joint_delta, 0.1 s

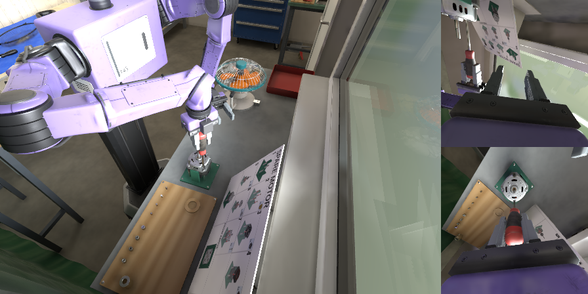R joints 106 41 73 111 -52 -96 123, 454 -121 227, 0 0 -100, 45 89 0, 30. L joints 112 -6 8 128 -70 122 -54, 445 68 174, 80 -60 -6, 60 80 -1, 46. Torso joints 827. Base. Camera 721 -513 755, -29 58 -76, 89 46 1

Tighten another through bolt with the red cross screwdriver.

R468505539499497466264470 B500500500
